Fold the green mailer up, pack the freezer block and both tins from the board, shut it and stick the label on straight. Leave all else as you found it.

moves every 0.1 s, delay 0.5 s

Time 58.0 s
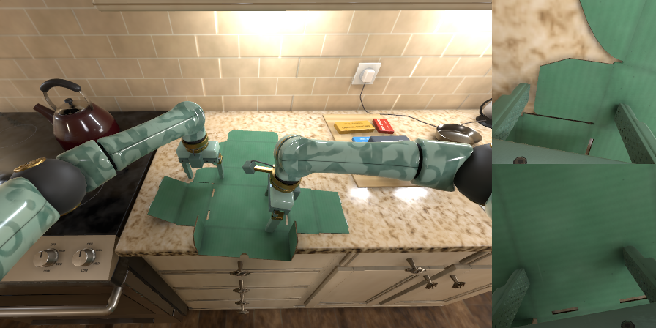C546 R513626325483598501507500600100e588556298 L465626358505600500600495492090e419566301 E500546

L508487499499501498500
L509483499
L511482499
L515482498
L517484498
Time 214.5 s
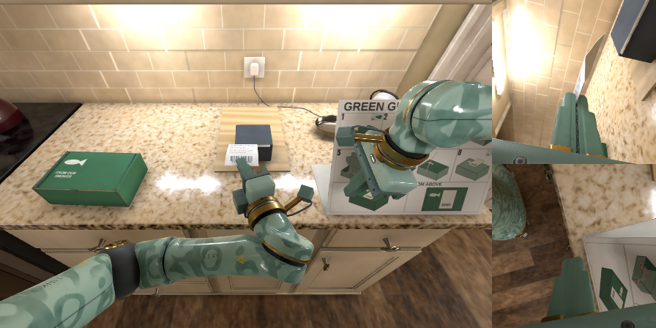C546 R552590314486598514502486599000e616518270 L493584333467503594500600496000e438598280 E500546

B499562498
B500562498
B500560498
B499558498
B499555498
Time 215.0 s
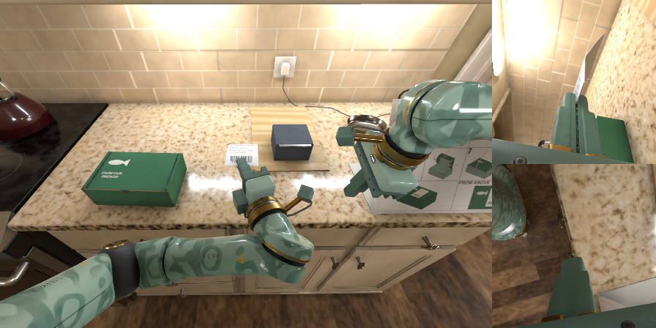C546 R552590314486598514502486599000e617518270 L493583334467503594500600497000e438598280 E500546

B500550498
B500547499
B499542499
B499538499
B500531499
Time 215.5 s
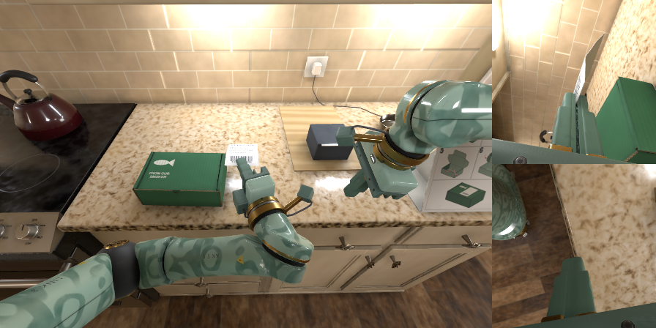C546 R552590314486598514502486599000e617518270 L493584333467503594500600497000e439598280 E500546

B500525499
B500519500
B500512500
B500505500
hold
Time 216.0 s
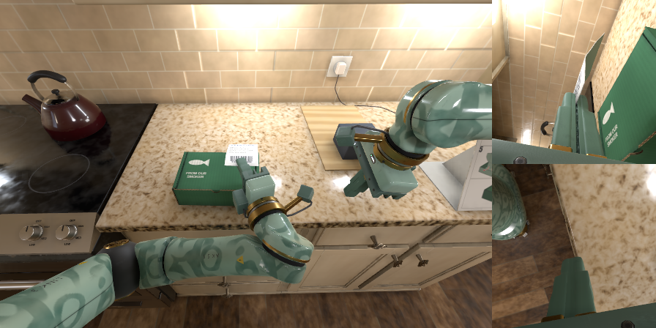C546 R552590314486598514502486599000e619518270 L493583334467503594500600497000e440598281 E500546

hold
hold
hold
R487501521
R476503542500501500500
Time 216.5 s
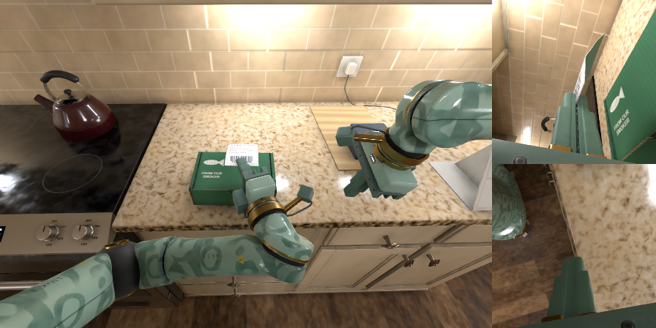C546 R552590314486598514502486599000e620518270 L493583333467503594500600497000e441598280 E500546

R470504550
R470504549 L499502502
R471503548501501500500 L499512506499500500500
R471503547 L498523512498500500500
R467504541 L497528515497500500500
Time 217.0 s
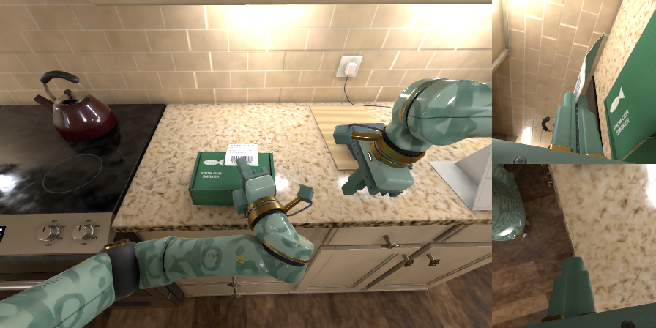C546 R548591321486598514503486599000e613517279 L493583334467503594500600497000e441598281 E500546

R464505531e458506522 L497527513497501500500
R461506521 L499524508496501500500
R458506514 L500520503494500500500
R457507511 L500518500491500500500
R457508512 L500515500490500500500
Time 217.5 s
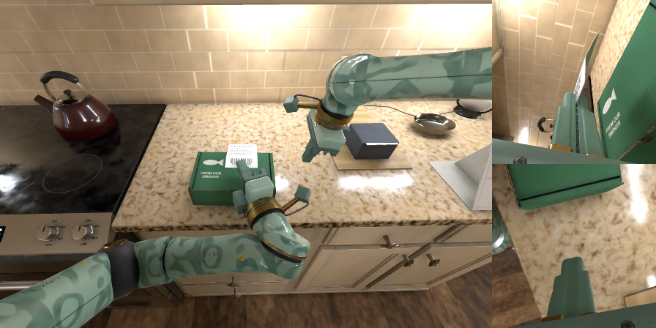C546 R532594347487598513504487599000e591521296 L493591337467505594500600495000e440598281 E500546

R457508511501501500500 L500509500494500500500
R459508510
R468510508 L500500499499501500500
R479512505 L500499499e499498504
R490514503e487509500 L500499499500500500500
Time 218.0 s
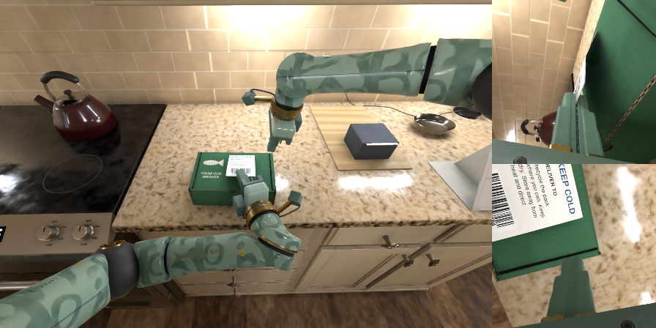C546 R510598358487598513504487599000e568527304 L492603341467516593500599483000e439599280 E500546

R497515501e494506500
R499512500
R500508500
R500505500
hold
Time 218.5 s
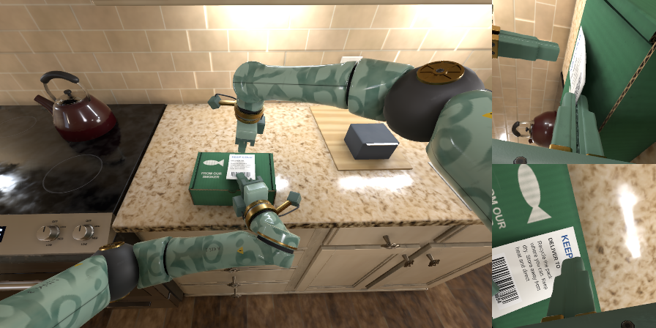C546 R493604362487598514505487599000e551534306 L492604341467520592499598479000e439598280 E500546

hold
L500498500500500500513
L500497500
hold
L500498498
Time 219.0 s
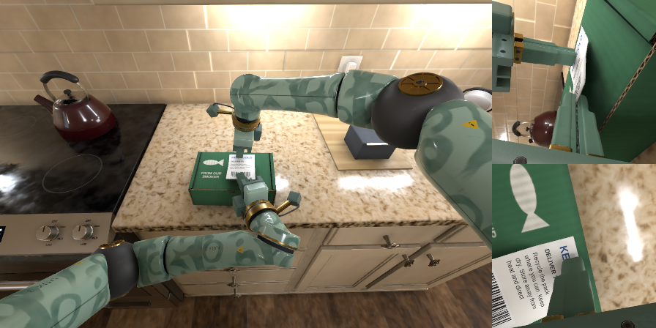C546 R493608362487598514505486599000e550536306 L492604341467519592499598479000e439598280 E500546

L500497488
L497496478500501500503
L488494481499504499500
L477492489497508498507
L464490496495512497500e442486507
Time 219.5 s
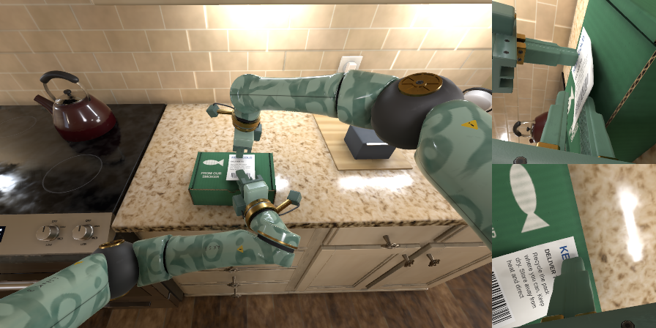C546 R493608362487598514505486599000e550536306 L492604341467519592499598479013e439598280 E500546

R500501499 L456488501494515496506e426471511
R500498499 L452486504493516495500e418457507
R500494497 L452487504493517496507e416445499
R500495490 L453488506494518498500e419435487
R501500485 L452490509494518499507e425430472
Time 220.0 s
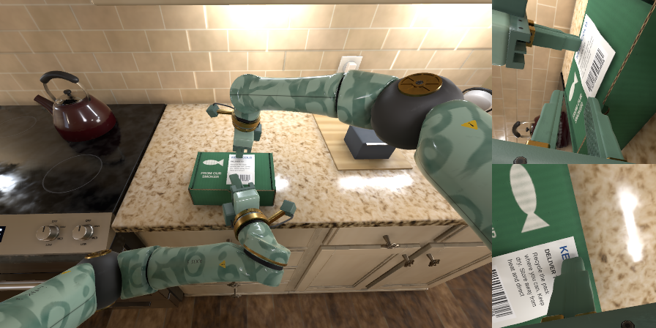C546 R493608362487598514505486599000e550536306 L485600333476523594500597476023e423598278 E500546

R501504490 L453491511495519500500
R500506496 L454491512496520501507
L452491512496520501500
L455491511496519500500
R500498498 L472493507498512499500
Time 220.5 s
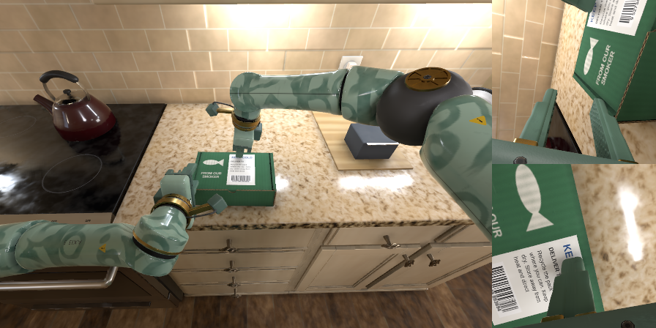C546 R493607359487598514505486599000e553533306 L459593336509535593496594465043e379567274 E500546

R500495496 L490495502
R500496491
R500499486 L500499500
R500503489
R500506495
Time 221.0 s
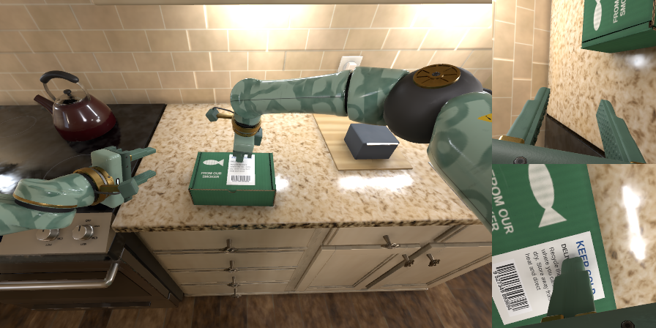C546 R493608358487598515505486599000e554533306 L435589342539542582481591462050e362546251 E500546

hold
hold
R500498499
R500495497
R501496491
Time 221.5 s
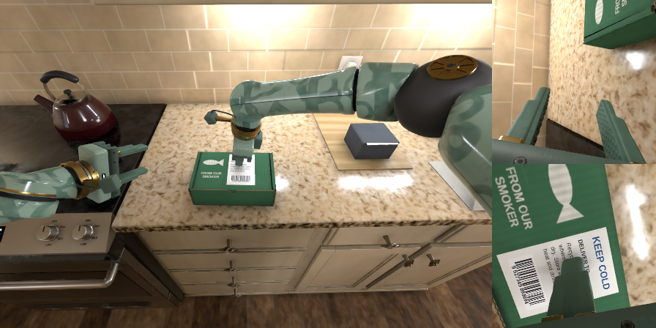C546 R492608353487598514505486599000e556531306 L434589343540542581481591462050e361546250 E500546

R501500486
R500503490
R500505496
R500504498
hold
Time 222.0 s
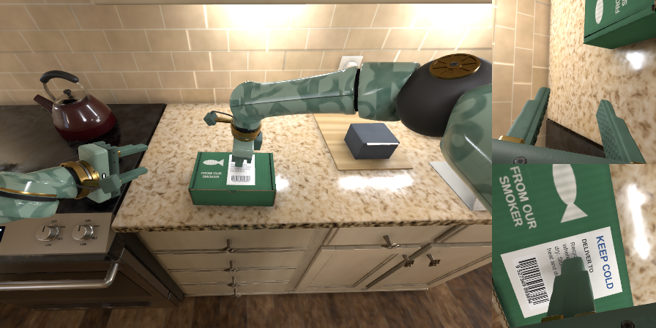C546 R493608350487598514505486599000e557530306 L434589343540542581481591462050e361546250 E500546

R500498498
R500495497
R500496491e502492499
R500500485e504490498
R500504488
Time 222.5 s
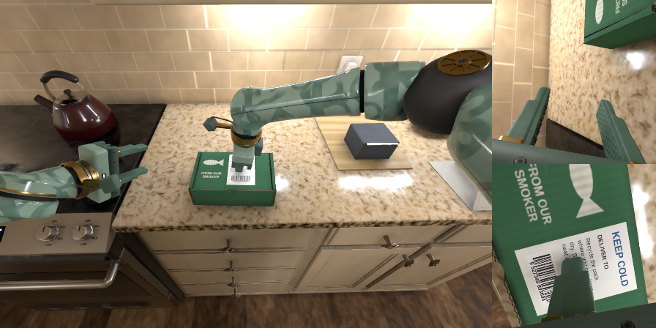C546 R493609349487598515505486599000e558529306 L434589343540542581481591462050e361546250 E500546

R500506495
hold
hold
R500498499
R500495497
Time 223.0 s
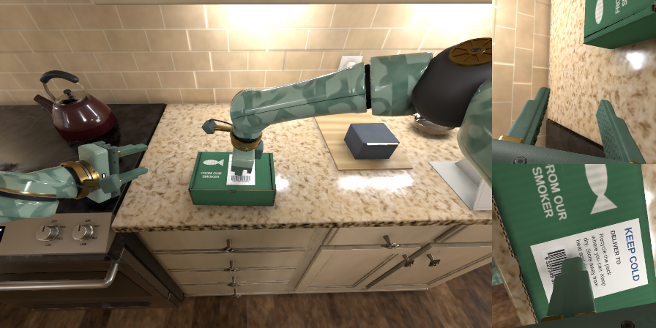C546 R492608344487598515505486599000e559526305 L434589343540542581481591462050e361546250 E500546

R500496491
R500500486
R500504490
R500505496
R500504499
hold
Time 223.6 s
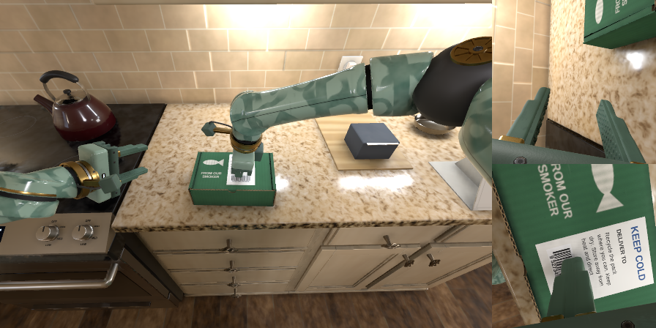C546 R492608343487598514505486599000e560525305 L434589342540542581481591462050e361546250 E500546

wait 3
L500500500
hold
hold
R501490499
R505477498500500500521
R517473497501500499500
R529475495501500497540 L500499499
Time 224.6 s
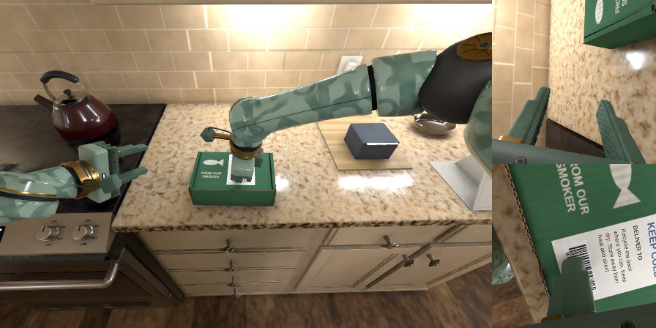C546 R492609339487598515505486599000e560525305 L434589343540542581481591462050e361546250 E500546

R538479493500500496526e527478490
R544480492500500495534e530477487
R546481492501500495500
R546481492501500495526
R547480492500500494500
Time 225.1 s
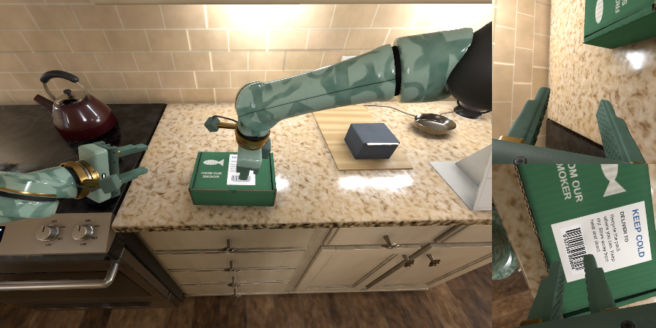C546 R499599338489598516505485599040e567518303 L434589343540542581481591462050e361546250 E500546

R543482493500500494500
R526490495
R508497498
hold
hold
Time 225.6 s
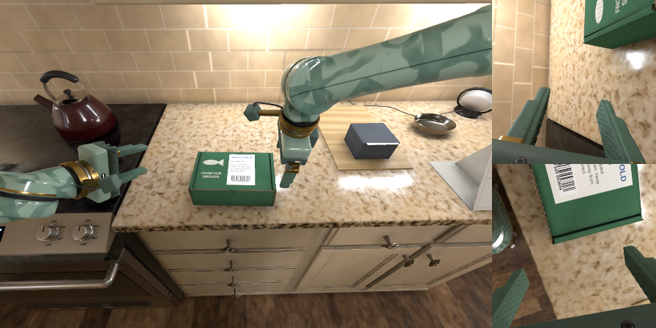C546 R524588334497598517503483598100e586507294 L434589343540542581481591462050e361546250 E500546

hold
hold
hold
hold
hold
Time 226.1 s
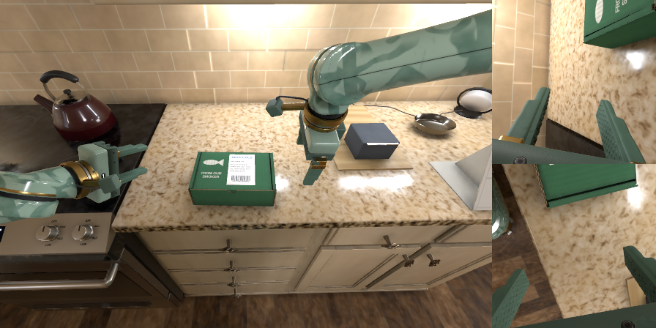C546 R531585332500598517502483598100e591506290 L434589343540542581481591462050e361546250 E500546

hold
hold
hold
hold
hold
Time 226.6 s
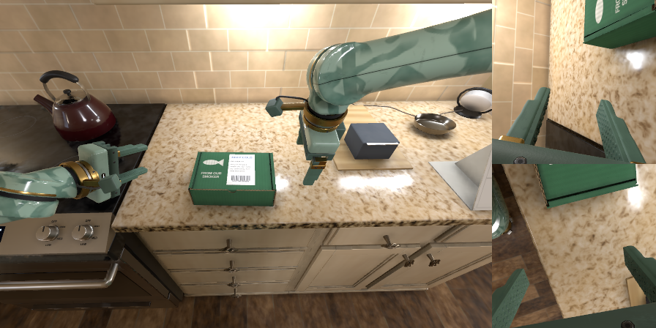C546 R531585333501598517502483598100e590505291 L434589343540542581481591462050e361546250 E500546

hold
hold
hold
hold
hold
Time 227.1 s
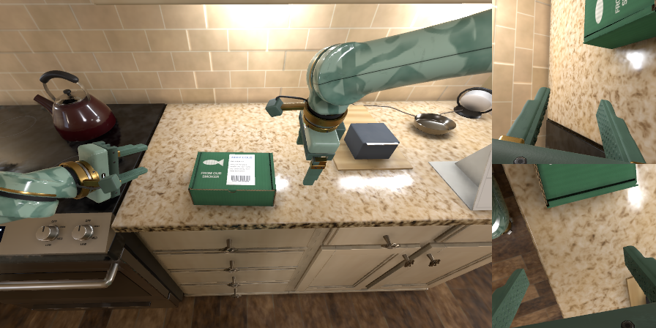C546 R531585333501598517502483598100e590505291 L434589343540542581481591462050e361546250 E500546

done
